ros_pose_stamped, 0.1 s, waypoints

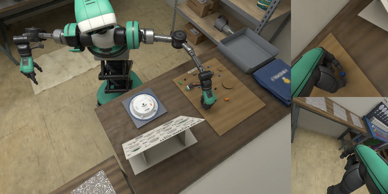R 398 -382 1013, 0 0 -100, 100 1 0, 55, tips 15 -1 125, 15 94 125, 6 43 74, -10 40 66, -22 39 60. L 534 661 827, 0 0 -100, -93 -36 0, 11, tips 15 -28 124, 16 -65 125, 6 -43 75, -10 -40 66, -22 -39 60. Base. Camera 1056 301 1870, -50 -2 -87, 1 100 -3
right_pose: {position: {x: 0.3978, y: -0.3820, z: 1.0133}, orientation: {x: 0.705, y: 0.710, z: 0.001, w: 0.001}}
right_gripper: {position: 0.0549}
right_thumb: {thumb_x: 0.0150, thumb_y: -0.0010, thumb_z: 0.1245}
right_index: {index_x: 0.0148, index_y: 0.0944, index_z: 0.1251}
right_middle: {middle_x: 0.0061, middle_y: 0.0434, middle_z: 0.0745}
right_ring: {ring_x: -0.0097, ring_y: 0.0404, ring_z: 0.0660}
right_little: {little_x: -0.0216, little_y: 0.0392, little_z: 0.0600}
left_pose: {position: {x: 0.5335, y: 0.6607, z: 0.8266}, orientation: {x: -0.825, y: 0.566, z: 0.001, w: 0.000}}
left_gripper: {position: 0.0113}
left_thumb: {thumb_x: 0.0149, thumb_y: -0.0278, thumb_z: 0.1241}
left_index: {index_x: 0.0156, index_y: -0.0650, index_z: 0.1254}
left_middle: {middle_x: 0.0062, middle_y: -0.0433, middle_z: 0.0746}
left_ring: {ring_x: -0.0099, ring_y: -0.0402, ring_z: 0.0661}
left_little: {little_x: -0.0215, little_y: -0.0389, little_z: 0.0600}
base: {forward: 0.0000, left: 0.0000, turn_left: 0.000}

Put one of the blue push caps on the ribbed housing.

right_pose: {position: {x: 0.3977, y: -0.3817, z: 1.0135}, orientation: {x: 0.707, y: 0.707, z: 0.002, w: -0.007}}
right_gripper: {position: 0.0545}
right_thumb: {thumb_x: 0.0151, thumb_y: -0.0009, thumb_z: 0.1245}
right_index: {index_x: 0.0146, index_y: 0.0942, index_z: 0.1259}
right_middle: {middle_x: 0.0061, middle_y: 0.0434, middle_z: 0.0746}
right_ring: {ring_x: -0.0097, ring_y: 0.0404, ring_z: 0.0665}
right_little: {little_x: -0.0214, little_y: 0.0392, little_z: 0.0601}
left_pose: {position: {x: 0.5336, y: 0.6607, z: 0.8261}, orientation: {x: -0.825, y: 0.566, z: -0.001, w: 0.004}}
left_gripper: {position: 0.0062}
left_thumb: {thumb_x: 0.0149, thumb_y: -0.0318, thumb_z: 0.1241}
left_index: {index_x: 0.0155, index_y: -0.0600, index_z: 0.1254}
left_middle: {middle_x: 0.0060, middle_y: -0.0434, middle_z: 0.0741}
left_ring: {ring_x: -0.0099, ring_y: -0.0404, ring_z: 0.0654}
left_little: {little_x: -0.0210, little_y: -0.0389, little_z: 0.0594}
base: {forward: 0.0002, left: -0.0004, turn_left: 0.000}
